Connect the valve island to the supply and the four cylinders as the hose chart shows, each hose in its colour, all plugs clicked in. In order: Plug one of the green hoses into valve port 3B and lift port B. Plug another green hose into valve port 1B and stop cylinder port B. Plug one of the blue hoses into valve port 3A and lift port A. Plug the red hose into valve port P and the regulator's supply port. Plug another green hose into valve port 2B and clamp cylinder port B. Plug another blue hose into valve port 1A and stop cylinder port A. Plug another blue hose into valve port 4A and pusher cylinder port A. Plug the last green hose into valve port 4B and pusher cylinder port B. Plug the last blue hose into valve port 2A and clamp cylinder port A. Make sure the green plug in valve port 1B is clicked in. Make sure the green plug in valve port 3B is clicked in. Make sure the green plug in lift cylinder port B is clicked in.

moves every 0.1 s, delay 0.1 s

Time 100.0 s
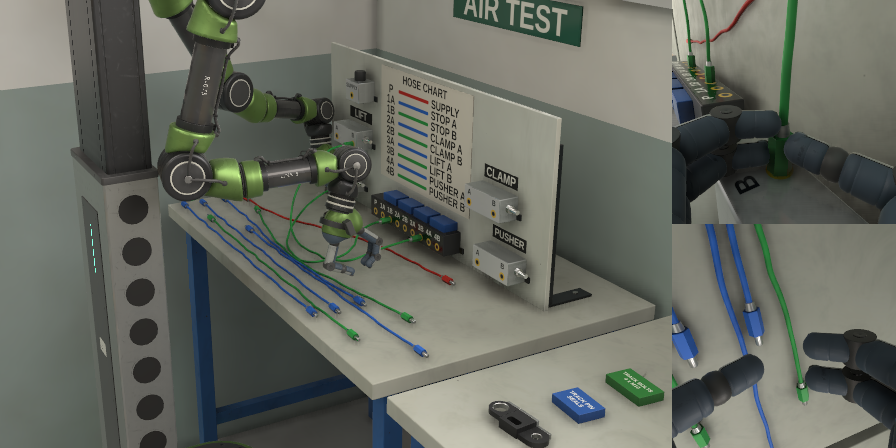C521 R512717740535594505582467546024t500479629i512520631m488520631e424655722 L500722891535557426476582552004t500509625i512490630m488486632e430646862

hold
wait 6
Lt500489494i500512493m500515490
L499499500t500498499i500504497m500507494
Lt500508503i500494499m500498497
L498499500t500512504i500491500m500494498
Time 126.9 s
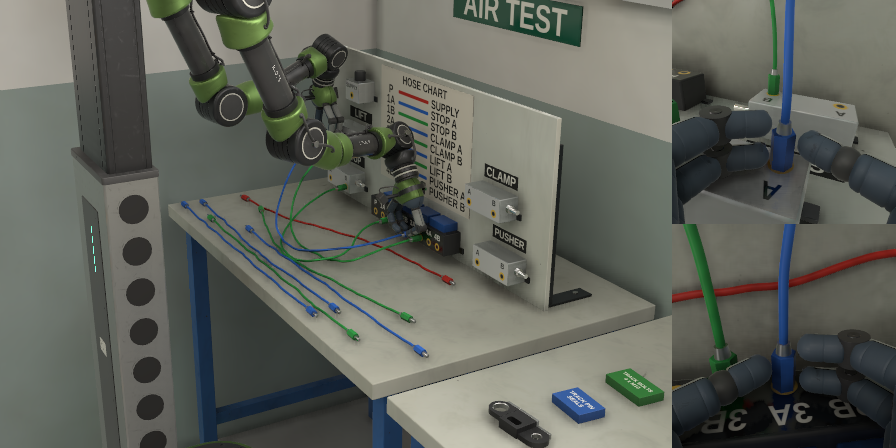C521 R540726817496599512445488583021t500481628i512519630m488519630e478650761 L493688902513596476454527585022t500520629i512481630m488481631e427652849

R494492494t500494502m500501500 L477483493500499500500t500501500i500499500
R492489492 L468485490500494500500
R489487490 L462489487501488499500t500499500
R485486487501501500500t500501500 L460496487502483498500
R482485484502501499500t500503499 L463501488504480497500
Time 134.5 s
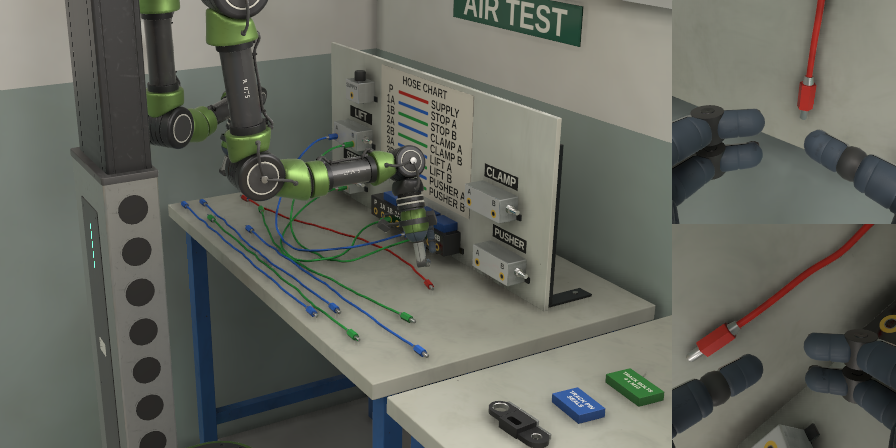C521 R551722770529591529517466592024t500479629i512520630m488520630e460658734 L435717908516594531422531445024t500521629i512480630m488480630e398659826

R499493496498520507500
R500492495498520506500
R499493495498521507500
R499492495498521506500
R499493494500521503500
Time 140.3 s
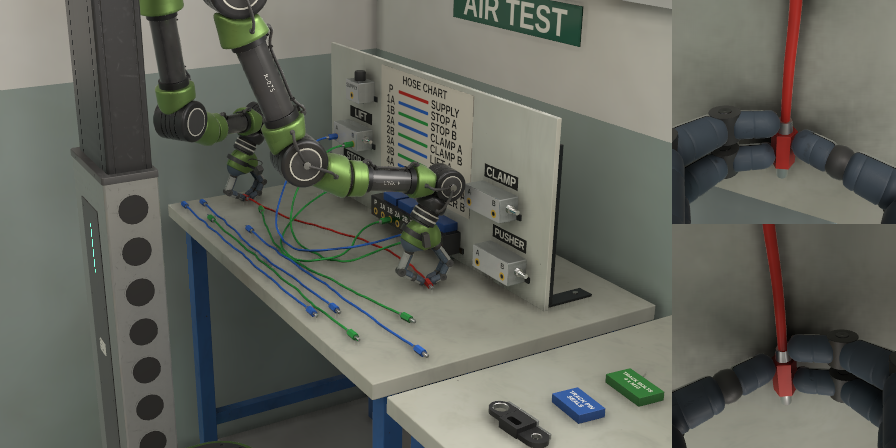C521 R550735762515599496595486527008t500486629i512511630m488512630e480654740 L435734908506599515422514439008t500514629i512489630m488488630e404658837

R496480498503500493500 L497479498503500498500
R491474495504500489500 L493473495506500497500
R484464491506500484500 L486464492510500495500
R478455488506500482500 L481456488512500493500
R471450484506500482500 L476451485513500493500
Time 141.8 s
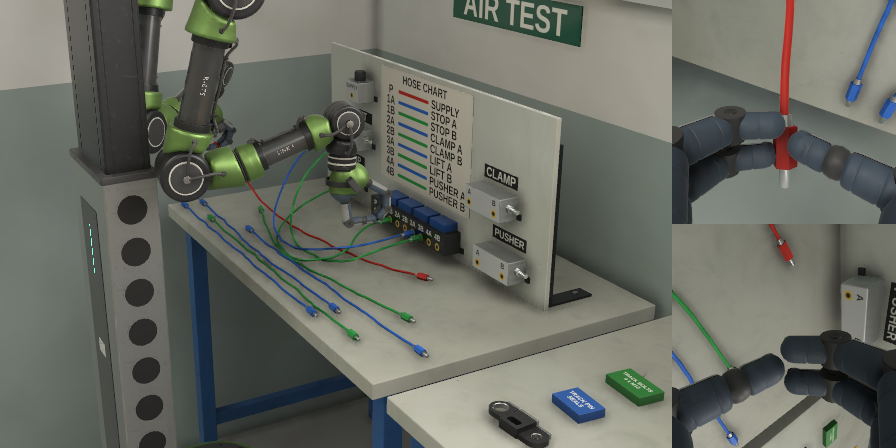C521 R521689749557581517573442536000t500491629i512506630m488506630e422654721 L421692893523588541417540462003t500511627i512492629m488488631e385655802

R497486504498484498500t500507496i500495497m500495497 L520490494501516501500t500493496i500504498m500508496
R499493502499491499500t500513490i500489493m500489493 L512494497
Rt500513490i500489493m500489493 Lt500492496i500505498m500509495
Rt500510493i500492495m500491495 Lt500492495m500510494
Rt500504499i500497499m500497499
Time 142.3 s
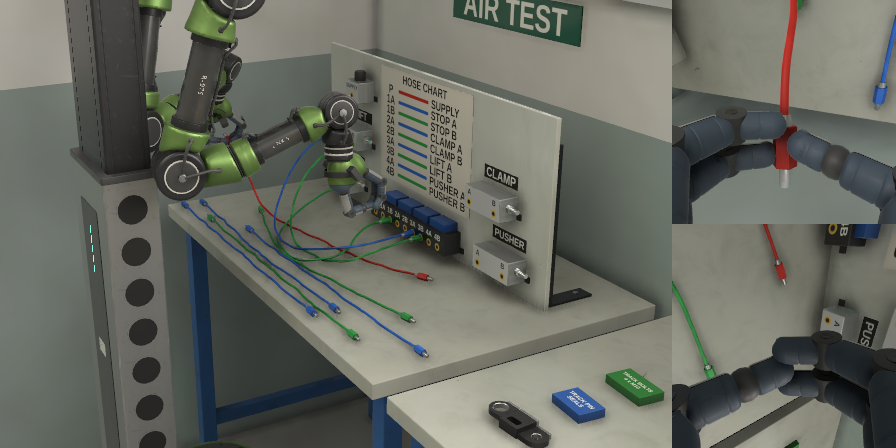C521 R520685750555580525564441550000t500498626i512502628m488502629e421654721 L428688891529588538411539477003t500511628i512493629m488488631e384655803

Rt500499501i500500501m500500501 Lt500491495i500506497m500511494
Rt500497502i500502502m500502502
Ri500502501m500502501 Lt500490493i500507496m500512493
hold
Lt500489493i500505497m500514492
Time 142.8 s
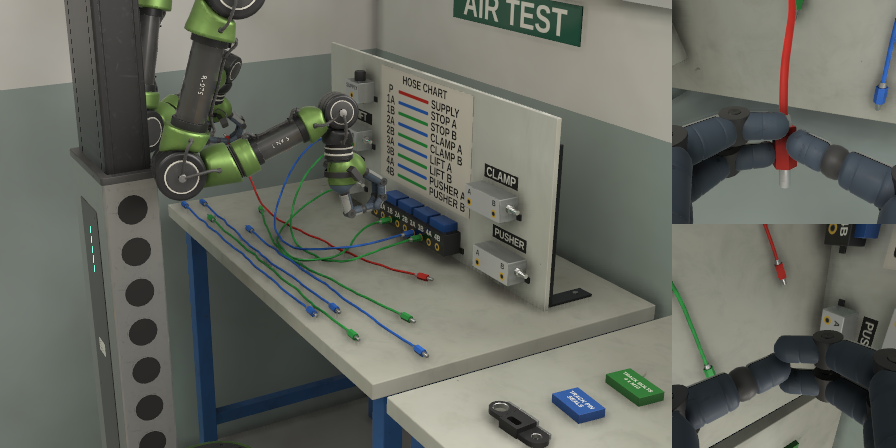C521 R520685750555580525564441550000t500495628i512504630m488504631e421654721 L428688891529588538411539477001t500510627i512495628m488488631e384655803

Ri500499500
Rt500501500m500499500
hold
R501502501t500499500i500501500m500501500
R505506504499499500500t500493501i500507500m500507500
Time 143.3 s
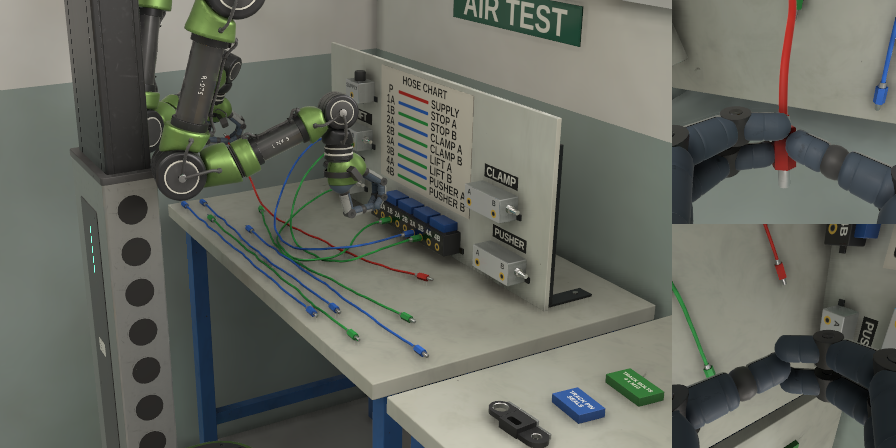C521 R520685750555580525564441550000t500495629i512504631m488504631e421654721 L428688891529588538411539477001t500510627i512495628m488488632e384655803

R512513510498497501500t500487501i500513500m500513500
R520521516497495502500t500485501i500515500m500515500 Li500504498m500514490
R526529521495493504500
R530533523493491505500
R531534525492490507500
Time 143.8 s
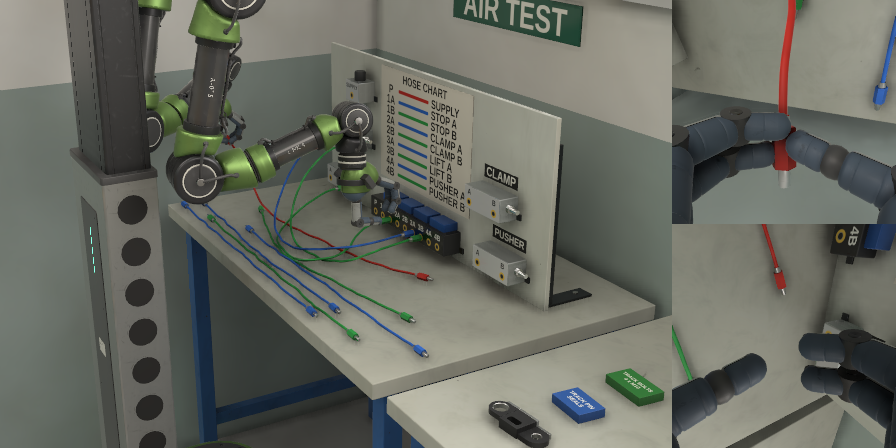C521 R528695757550583524562446558023t500479630i512519631m488519631e433657723 L428688891529588538411539477001t500510627i512495628m488488632e384655803

R531534525492489507500
R530533525492490508500
R530534524491490509500
R527531522492491509500
R523527519493493509500
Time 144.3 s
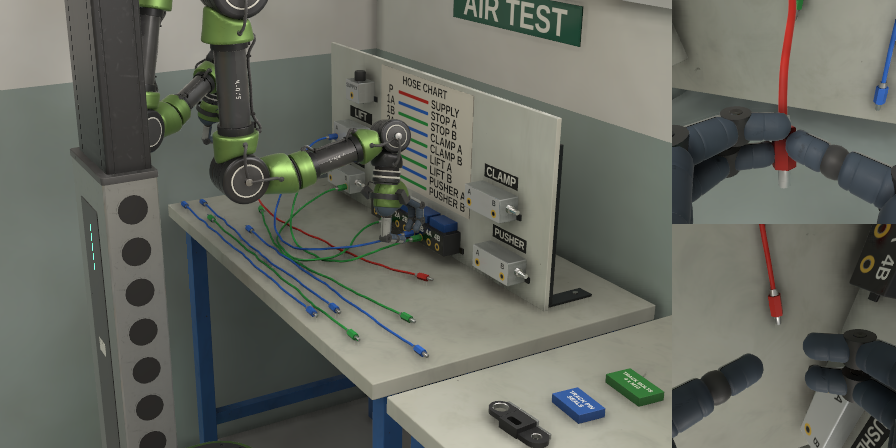C521 R542710768535592520557462573024t500479630i512520631m488520631e455659732 L428688891529588538411539477001t500510627i512495628m488488632e384655803

R517520513495496507500
R510513509497497504500 Lt500490494i500504499m500515489
R505507504
hold
R500500500500500500500
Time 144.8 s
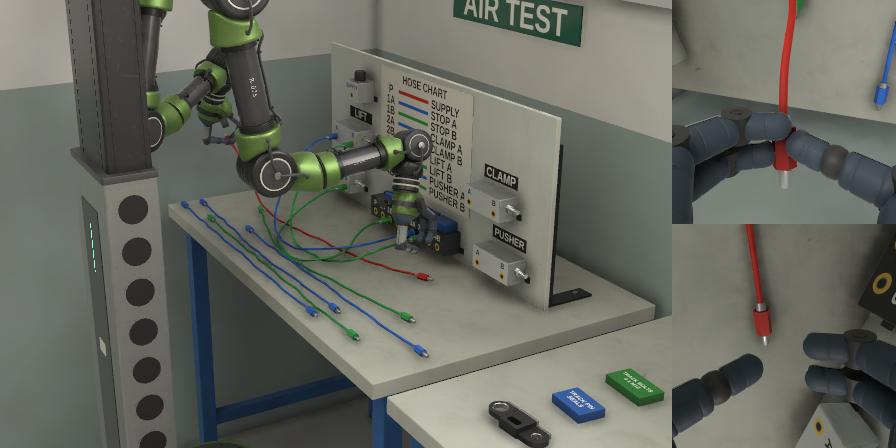C521 R546716772528594517556470577024t500479630i512520631m488520631e464658736 L428688891529588538411539477001t500510628i512495628m488488631e384655803

hold
hold
hold
R500519500497501506500
R501536501494502511500
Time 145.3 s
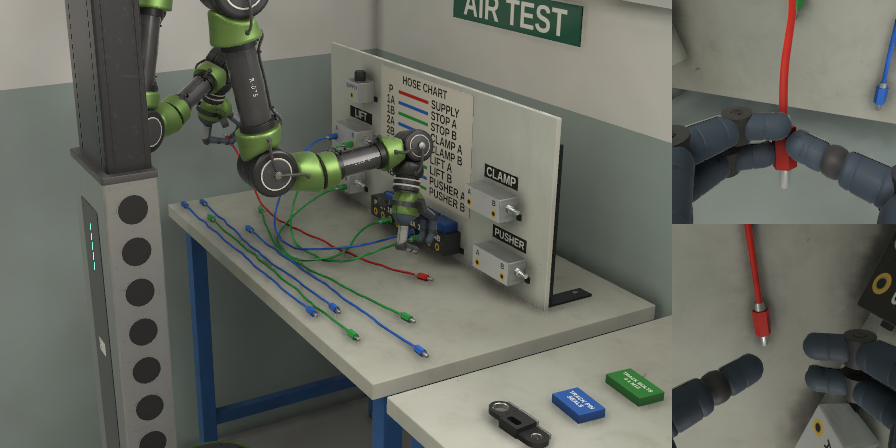C521 R547718772527595516557471577024t500479630i512520631m488520631e465658737 L428688891529588538411539477001t500510628i512495628m488488631e384655803

R501543501494502512500
R501536501496501509500 Li500503500m500515489
R499526499
R499518499
R498513499
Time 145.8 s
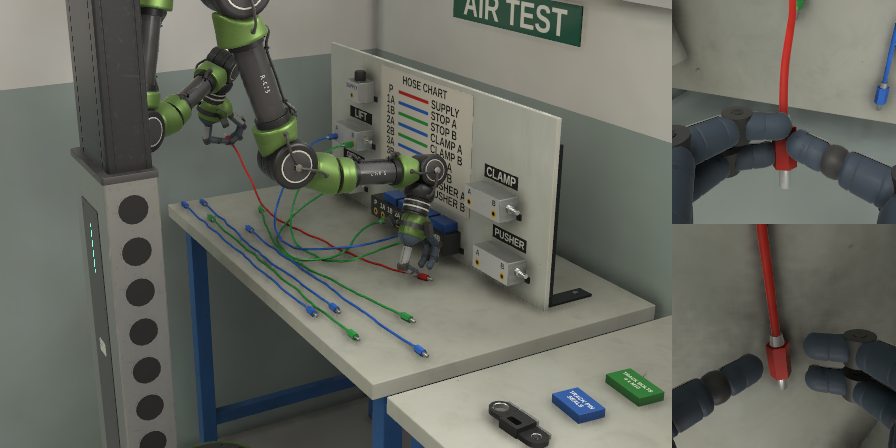C521 R547733772515598510561483578024t500479630i512520631m488520631e474655742 L428689891529588538411539477001t500510628i512495629m488489631e384655803

R499509499
hold
Li500502500m500516488
hold
R500502500
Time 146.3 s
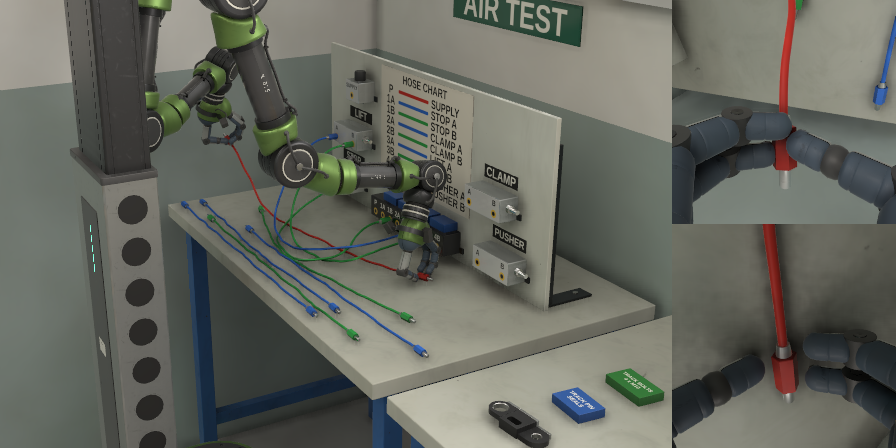C521 R547735772515598510561483578023t500480628i512520631m488520631e475655742 L428689891529588538411539477001t500510628i512495629m488489631e384655803

hold
Rt500503502i500496500m500496500
Rt500503501i500495500m500495500
Rt500504501i500495500m500495500
Rt500504501i500495500m500495500
Ri500495500m500495500
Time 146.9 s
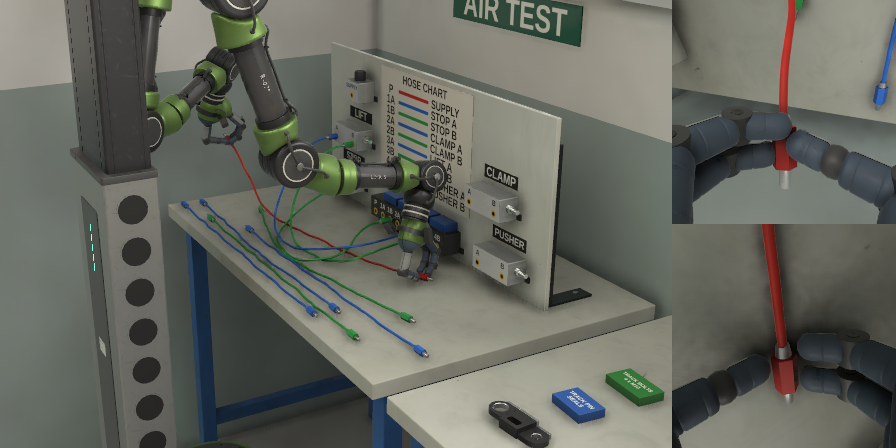C521 R547735772515598510561483578013t500485628i512515631m488515631e475655742 L428689891529588538411539477001t500510628i512495629m488489631e384655803

Rt500503501i500495500m500495500
R499501500t500498501i500495500m500500499
Rt500499501i500499500m500499499
Rt500503499i500498499m500497498
Ri500498498m500496498 Lt500490494m500516486
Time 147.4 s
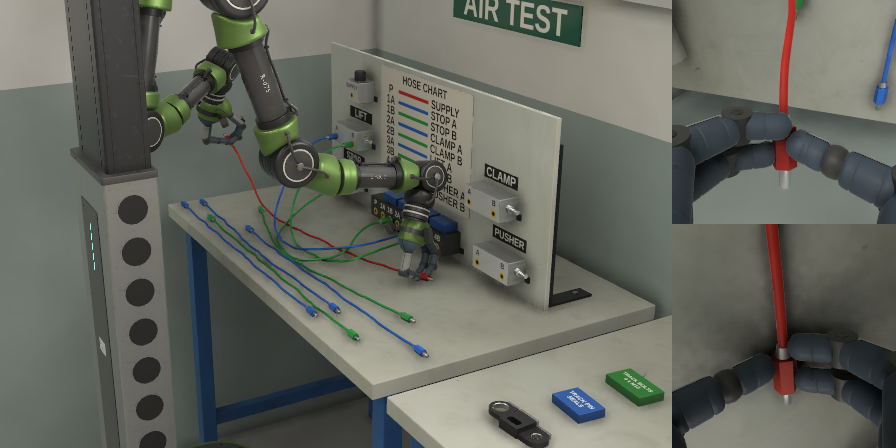C521 R547735772515598510561483578009t500486629i512511631m488513631e475655742 L428688891529588538411539477001t500510628i512495629m488489631e384655803

hold
hold
hold
R499499499
R499496499
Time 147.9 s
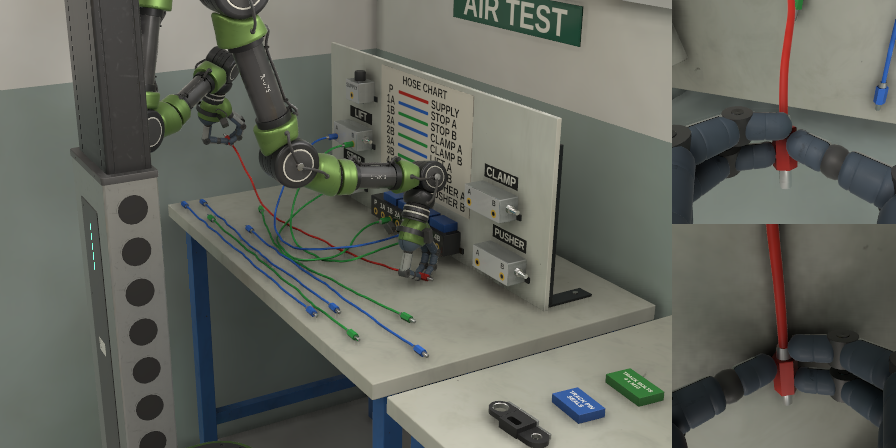C521 R547735772515598510561483578008t500487629i512511630m488513630e475655742 L428688891529588538411539477001t500510628i512496629m488489631e384655803

hold
hold
Li500501501
hold
R499499500
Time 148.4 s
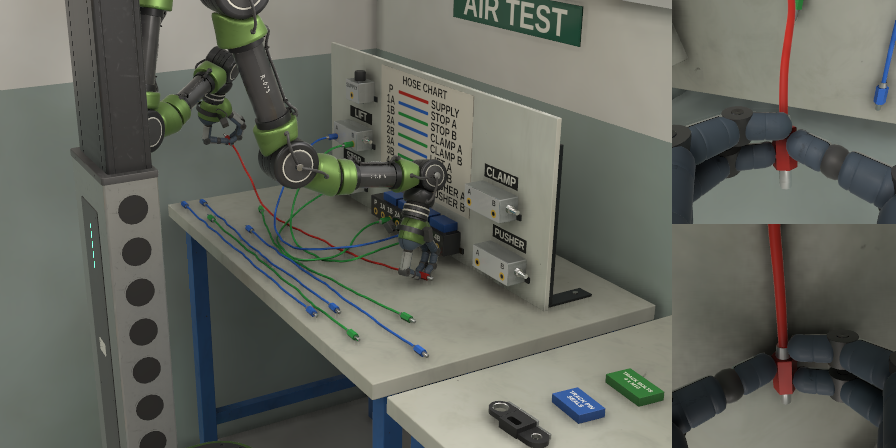C521 R547734772515598510561483578008t500487629i512511630m488512630e474655742 L428688891529588538411539477001t500510628i512496629m488489631e384655803

R499498500 L500498500
R499493500 L504494502502500499500
R499487499 L510490503504500497500
R496481498500499500500 L516492499504501497500
R492477496501498500500 L522499493503502497500
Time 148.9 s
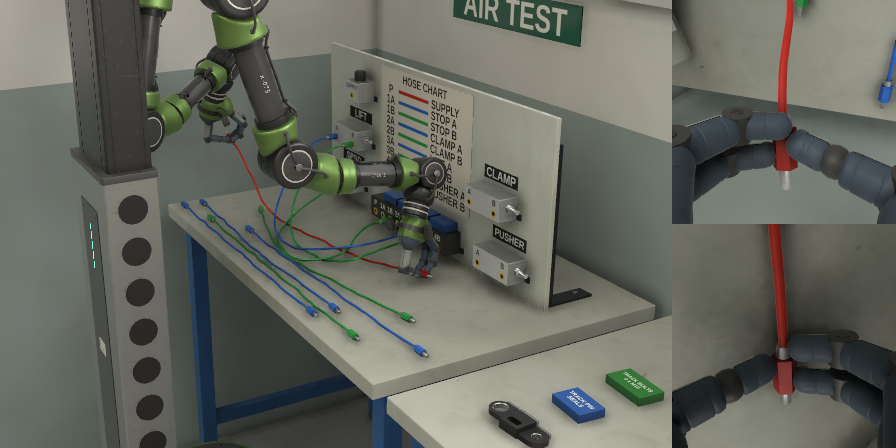C521 R547732772515598510561483578008t500487629i512511630m488512630e473656741 L430686892530586540412541478001t500510628i512496629m488489631e383655804

R488472494503494498500 L528507482501506499500
R486469493506490497500 L532514472499511501500
R485467493507487496500t500503498i500498499m500496499 L528517463497516503500
R485467493508485496500t500504498i500497499 L522518458496518504500t500488493i500502500m500518485
R484469493508484497500 L514517455495519505500t500486492i500503500m500519484
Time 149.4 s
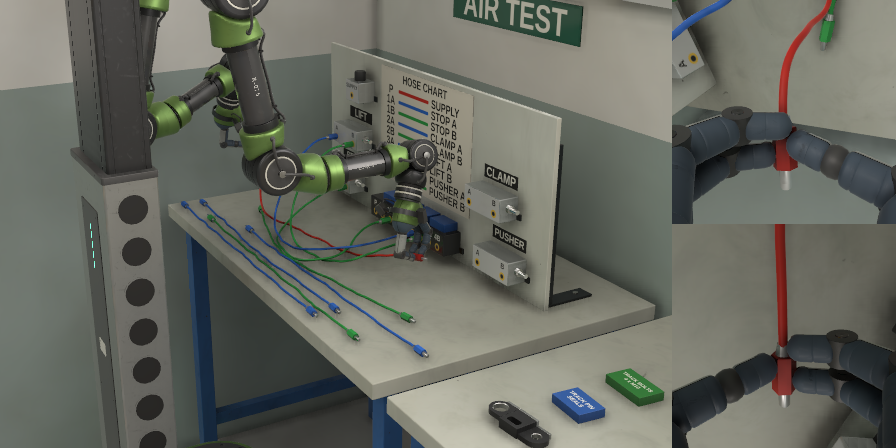C521 R542719770517597518550475583007t500487629i512510630m488512630e462658735 L442691882534587536409540490001t500510628i512496629m488489631e376654808

R485470493507484498500t500504498m500495498 L510517455495519506500t500485490i500505499m500520482
R485472494507484499500t500505497i500496497 L511516459496520505500
R486473495507483499500i500495497m500494497 L515515464496520505500t500488492i500502500m500518484
R485474495507483499500t500506497 L520513469496520504500t500490494i500500501m500517485
R486474496506483499500m500493496 L523513473496520504500
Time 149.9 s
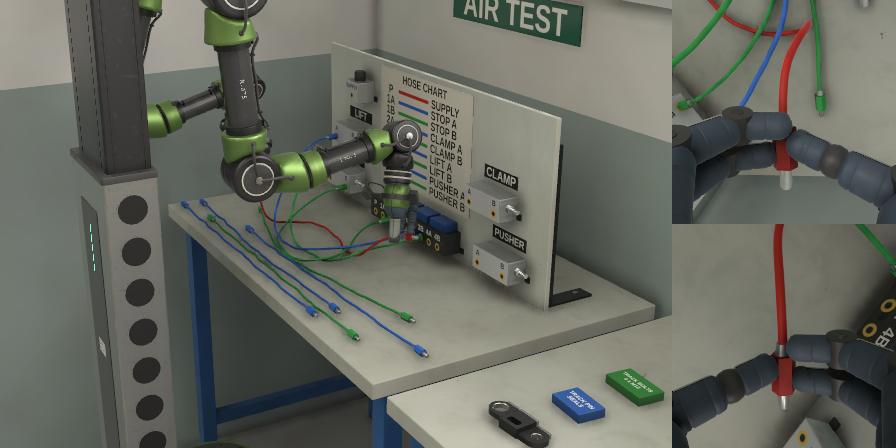C521 R535707767513593533528465589004t500489628i512508629m488511631e454659731 L449698864535591520407533515001t500510628i512496629m488489631e369653813

R485475496506483500500t500506497m500492495 L526512476497520504500
R485476496506483500500i500497500m500491495 L527511479497521504500
R484477496507484500500t500506497i500497499m500490494 L530510482497521504500
R484477497507484499500 L532510484496520505500
R484477498507483499500t500507497i500498499m500489494 L534511486496520505500
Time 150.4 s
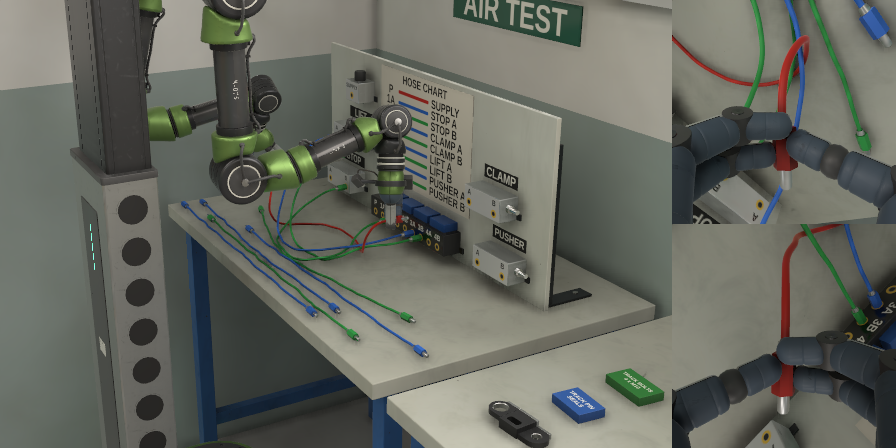C521 R529696766504590544505456590001t500490627i512504627m488512631e448659729 L461703854533594505413528541001t500510628i512496629m488489631e377656821

R483477499507483499500 L536511488497520505500
R482477500507483498500t500508496i500498499m500487492 L538511491497520504500
R480478500507484498500 L541512493497520504500
R479478502507483498500t500509495i500497499m500485491 L542512494497520504500
R479478505507483498500 L543513496497520503500
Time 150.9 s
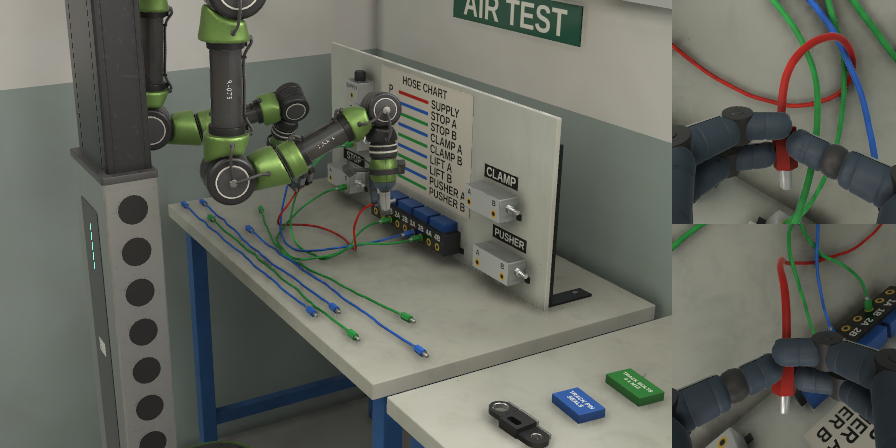C521 R521686766494585553482447583000t500491628i512502627m488512632e443659727 L477709850525596492427524564001t500510628i512496629m488489631e394659826

R479480511507483498500 L544515497497519503500t500488493i500501501m500518484
R483483517507484498500t500511494i500497499m500484490 L545517499497519503500t500487491i500503500m500520482
R495489523506484500500 L547519501498518503500t500483487i500510493m500517490
R507496527505485502500i500497498m500482489 L547521504498517503500
R518502526504488504500t500512493i500496498m500481488 L544523506498514502500
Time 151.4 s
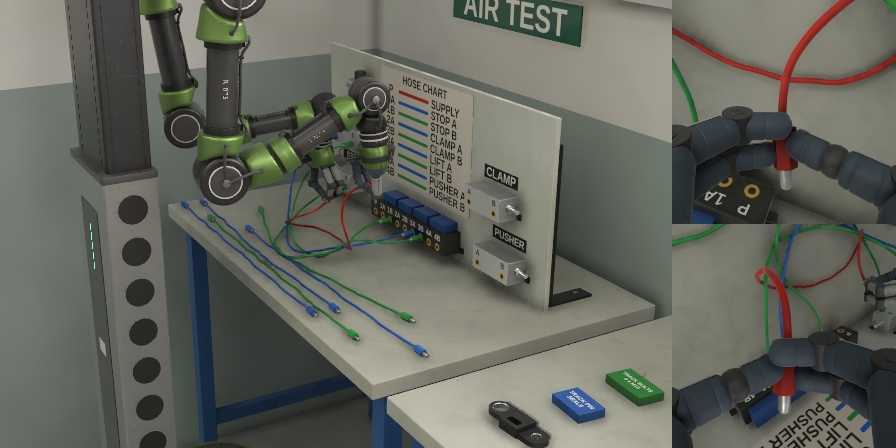C521 R515679773482580558461440570000t500491628i512500627m488512632e445659728 L497716849516597482447524582000t500510628i512497628m488488631e415657830

R521505521503491504500 L539523507499510501500t500485488i500506496
R520505515501495503500 L530520507
R515504510500498502500t500513492i500496497m500480486 L520515506
R509502507 L511510505
R505501504500500501500t500514491i500495496m500479485 L505505503500500499500
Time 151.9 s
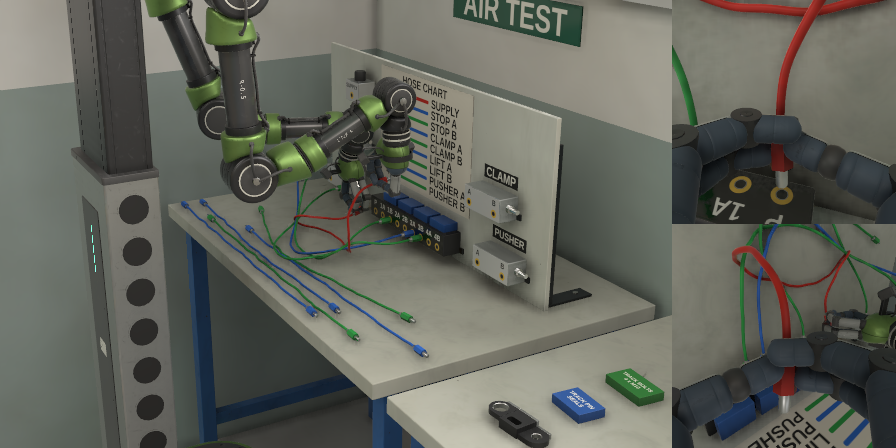C521 R523681781472577557457437565000t500491628i512500627m488512632e456659732 L512725852511597479457524587000t500508627i512501625m488487632e429654833

L502502502
hold
hold
Rt500515491i500495496m500478484
hold
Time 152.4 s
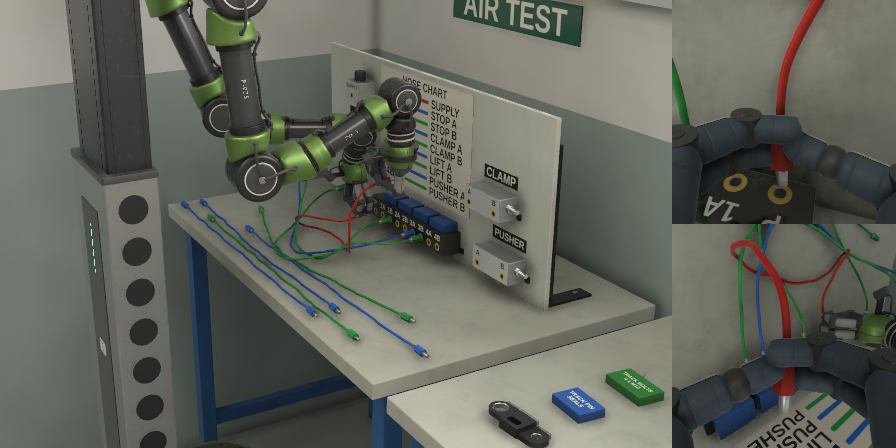C521 R524682782472577557458436564000t500491628i512499626m488512632e457659732 L513727853512597479457524587000t500508627i512501625m488487632e430653833

L498499499
L493498497
L487496494500498500500
L483494493501492500500
L482493493501485501500
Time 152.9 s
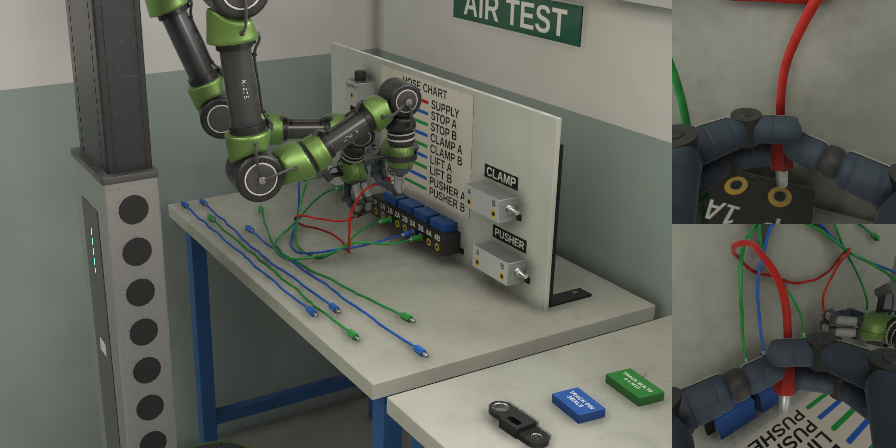C521 R524682782472577557458436564000t500492628i512499626m488513632e457659732 L510726851512597479454524586000t500508627i512501625m488487632e426655832

L483494495501480501500
L485494497501478501500
L486494500501477501500
Rt500514492m500477483 L488492502501477502500
L489493504501477502500
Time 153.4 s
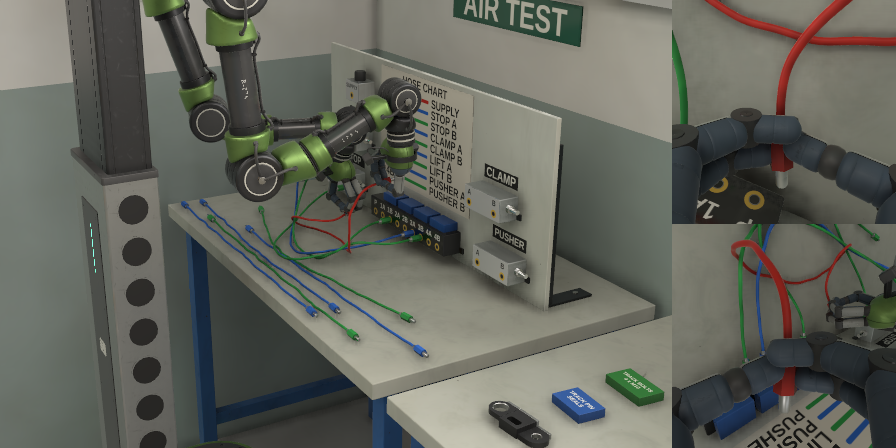C521 R524682782472577557458436564000t500492628i512499626m488512632e457659732 L503723850517598486429522567000t500508627i512501625m488487632e422656831

L491493505501477502500
L492493506502477501500
L493493506502478499500
L494494505502481497500
L495495505501485496500
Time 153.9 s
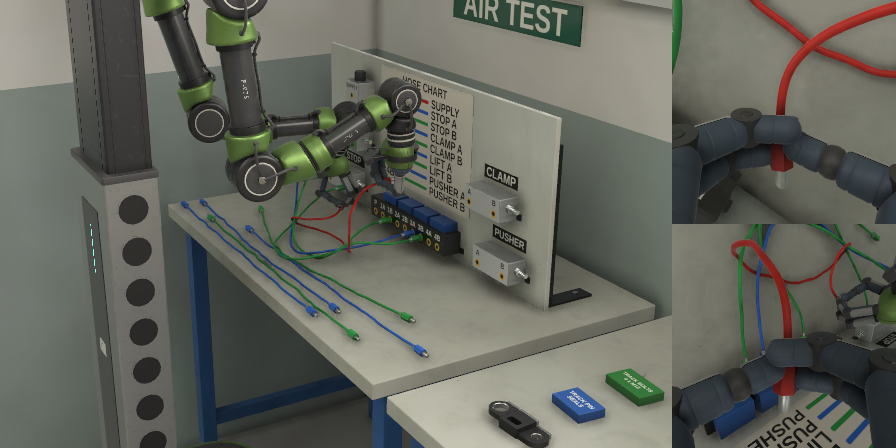C521 R524682782472577557458436564000t500492629i512499626m488512632e457659732 L501720853519598494412520543000t500508627i512501625m488487632e421656831

L496496504501488496500
L496496504501488495500
Rt500513492m500477482 L495496505501485494500
L495496506501481493500
L494497508501478493500
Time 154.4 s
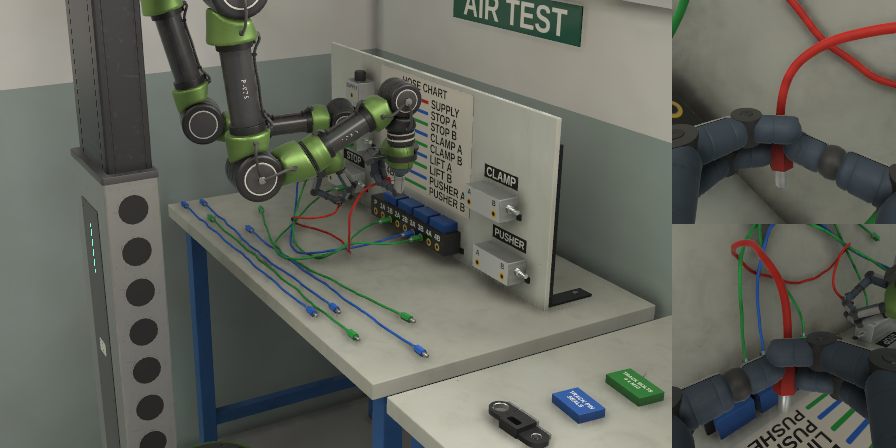C521 R524682782472577557458436564000t500492629i512499626m488512632e457659732 L499719855527596500406526524000t500508627i512501625m488487632e416657831

L493498508501477494500
L494501508500477496500
L495505507499477498500
L496509505498478500500
L497511504498478501500
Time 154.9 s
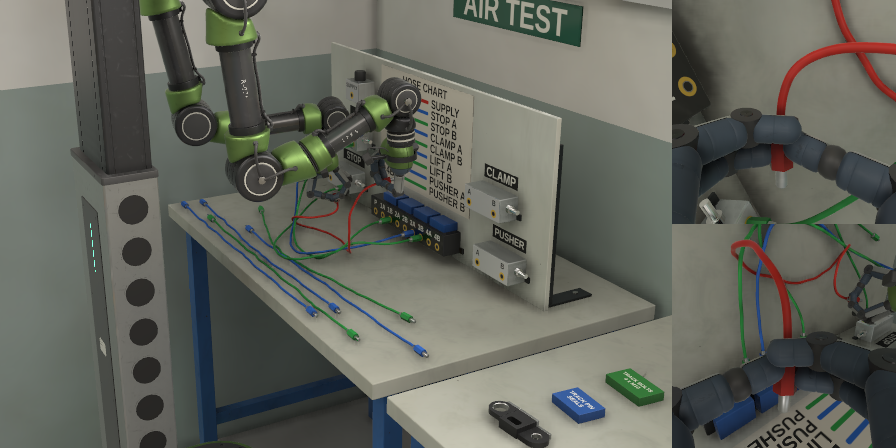C521 R524681782472577557458436564000t500492629i512499626m488512632e458659732 L497719858531594511406532491000t500508627i512501625m488487632e413658831

Rt500513493m500476481 L498512503497477503500
L499514502497477504500t500486490i500504498m500519488
L499516501497479506500
L499519501497483508500
L500519501497489509500
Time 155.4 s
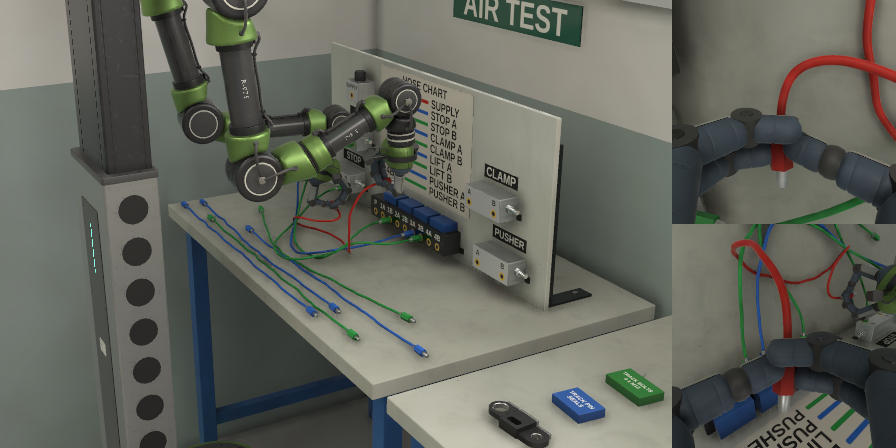C521 R524681782472577557458436564000t500492629i512499627m488512632e457659732 L497726860519597516413524458000t500508627i512501626m488487632e419656833

L500517501497494509500
L500513500497498507500
L499508500498500505500
hold
hold
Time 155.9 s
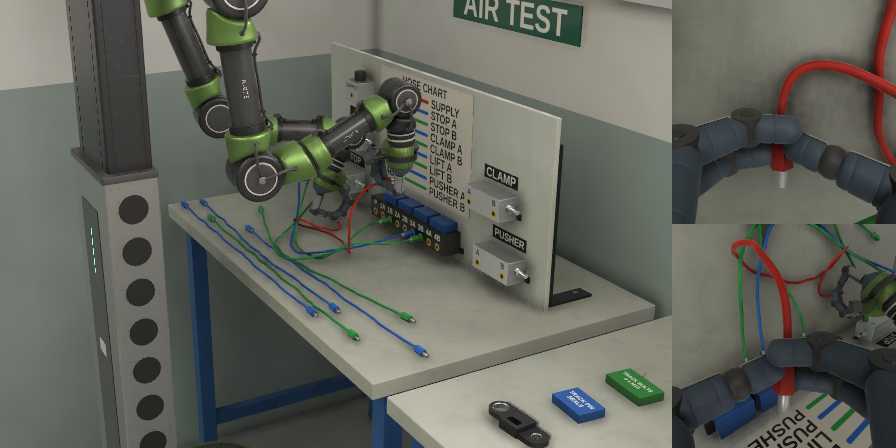C521 R525682782472577557458436564000t500492629i512499627m488512632e457659732 L497732860509599513413514453000t500508627i512501626m488487632e427654836

L499500500
Rm500476480
hold
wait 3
Lt500492495i500502499m500511494
Rt500512494m500476479 Lt500499500i500501500m500501500
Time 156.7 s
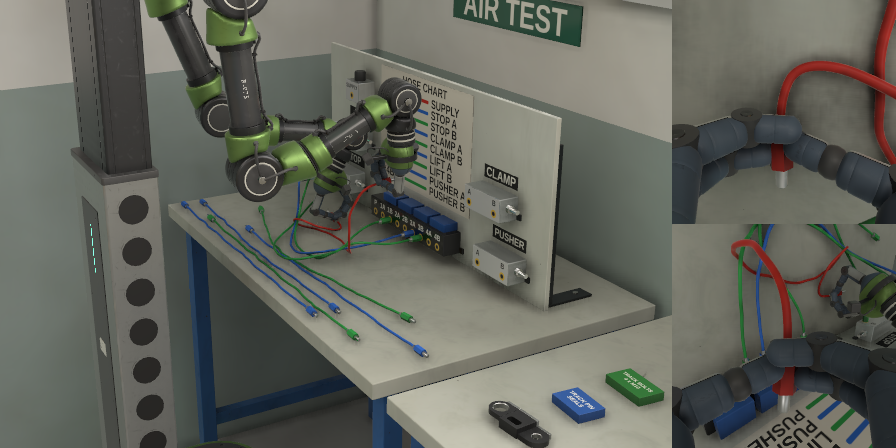C521 R524682782472577557458436564000t500492629i512499627m488512632e457659732 L497732860508599513413514453000t500508627i512501626m488487632e427654836

Lt500501500i500499500m500499500
Lt500503500i500497500m500497500
L499500500t500504500i500496500m500497500
Lt500508500i500488501m500494499
Lt500512501i500484503m500492498
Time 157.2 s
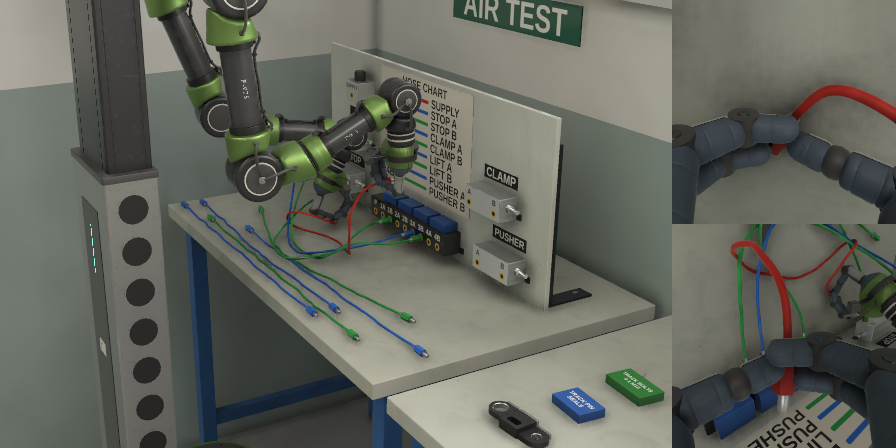C521 R524682782472577557458436564000t500491629i512499626m488512632e457659732 L497732860508599513413514453004t500512627i512498626m488484633e427654836

Lt500510502i500485504
Lt500505502i500490503m500497499
Lt500500501m500501500
Li500497501
Lt500499500m500502500
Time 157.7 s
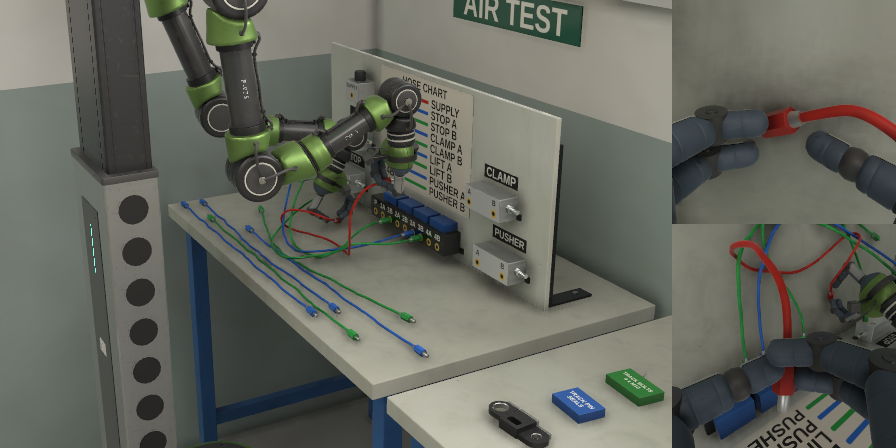C521 R524682782472577557458436564000t500491629i512499626m488512632e457659732 L497732860508599513413514453024t500521629i512482630m488478631e427654836

L499498499
L499497499
L499494499501500497500
L498488500503500491500
L497479500505500486500
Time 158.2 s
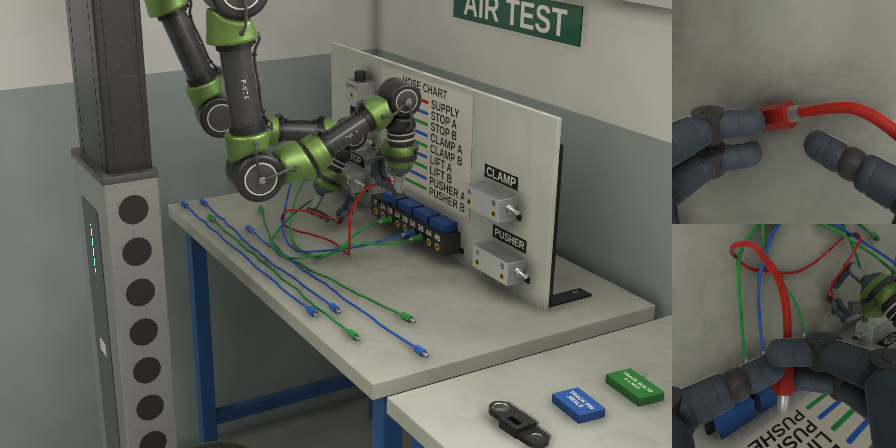C521 R524682782472577557458436564000t500491629i512499626m488512632e457659732 L497731860510599514413516453024t500521629i512480630m488480631e424655835

Rt500512495m500476478 L497470499505500484500
L497467499505500485500
L498470499504500488500
L499478500502500492500
L499488500501500496500
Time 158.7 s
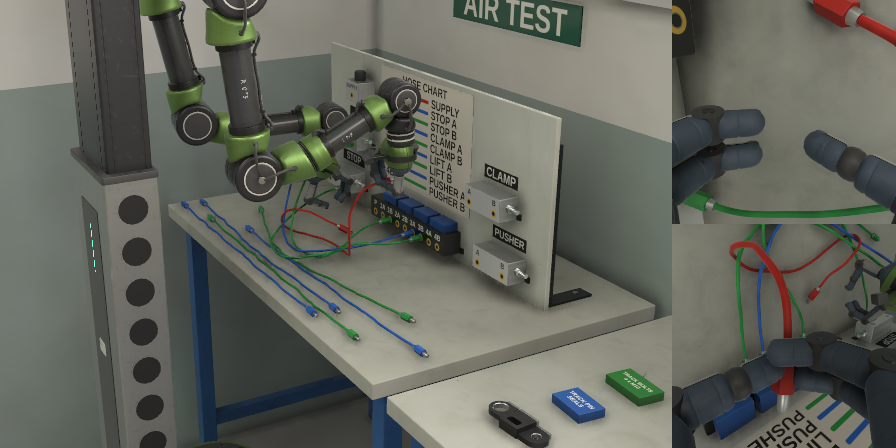C521 R524681782472577557458436564000t500492630i512499627m488512632e457659732 L496719860530593520418536455024t500521629i512480630m488480631e411658831

hold
L499499500
hold
hold
hold
R500500494499503499500 L499497499
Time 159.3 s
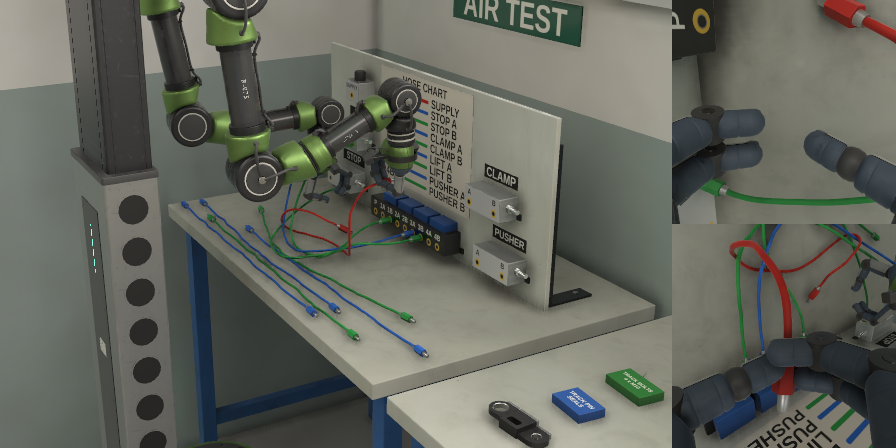C521 R524681782472577557458436564000t500492630i512499627m488512632e457659732 L497717860532592521419538455024t500521629i512480630m488480631e410658831

R502502488497507498500 L500495498500500499500
R504504481496513497500 L500493497
R505506477494517497500 L500491496500500498500
R506506475493520496500t500511495m500475477 L500489494500500497500
R505507476492521496500 L501487493500500496500
